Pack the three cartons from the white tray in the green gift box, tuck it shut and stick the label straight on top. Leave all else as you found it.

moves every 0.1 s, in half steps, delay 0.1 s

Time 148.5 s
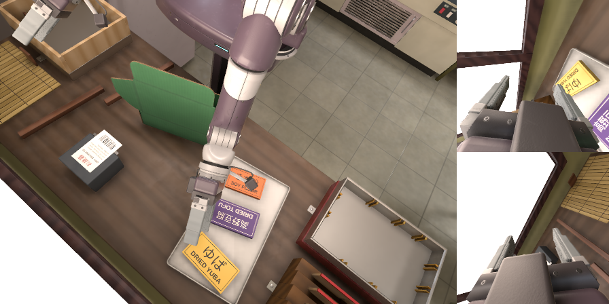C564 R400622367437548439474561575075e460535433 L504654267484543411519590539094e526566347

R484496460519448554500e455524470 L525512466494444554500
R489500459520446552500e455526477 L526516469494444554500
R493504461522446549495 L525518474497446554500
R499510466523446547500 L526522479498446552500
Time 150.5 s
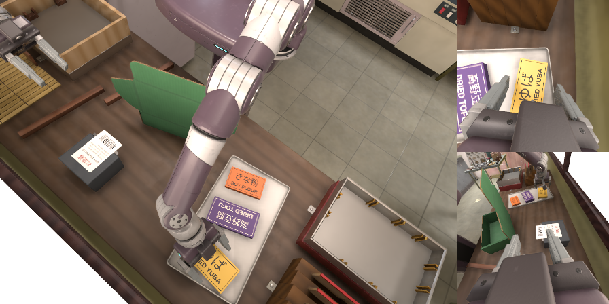C564 R412638357573547451445500417056e414566414 L515685256542582461432500427094e516596329

hold
L501498503
hold
R502496501 L502496504
R503496499
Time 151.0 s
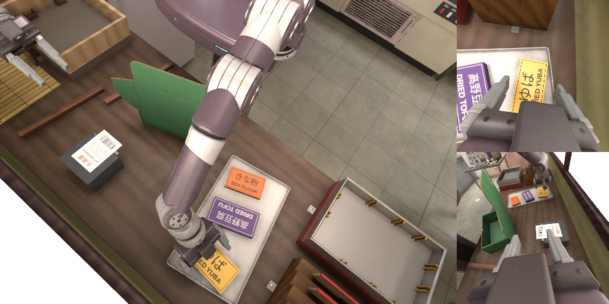C564 R413638357573548451445500417056e415566414 L515685257542582461432500427094e516596329

hold
hold
hold
L506514502500500500497
L509532501501500498500
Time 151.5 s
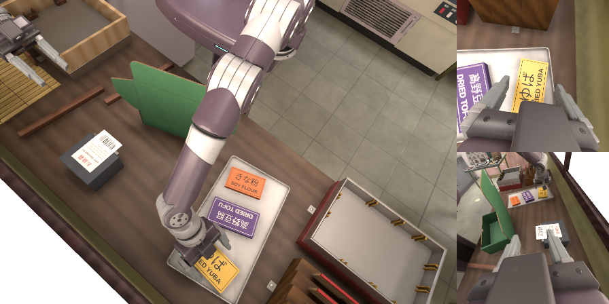C564 R413637356573548451445500417056e415565414 L515685257542582461432500427094e516596329

L509538501
L507536500500500500497
L503532499
L502526501
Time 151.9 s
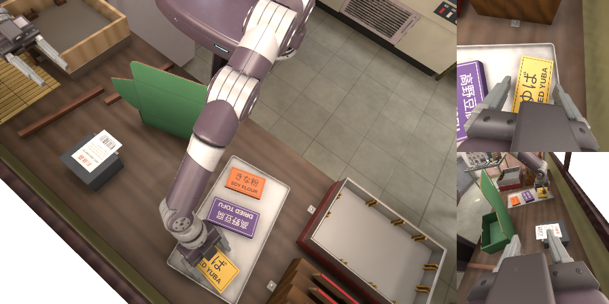C564 R413637356573548451445500417056e415565414 L517694257543582462432501426088e516602328

L501516503
hold
hold
L502496504500500500497
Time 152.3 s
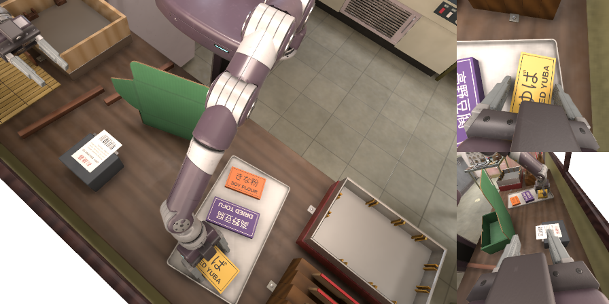C564 R413637356573548451445500417056e415565414 L517697257542582462432501427088e516607328

L502498504500500500496
hold
L502498501500500500497
hold
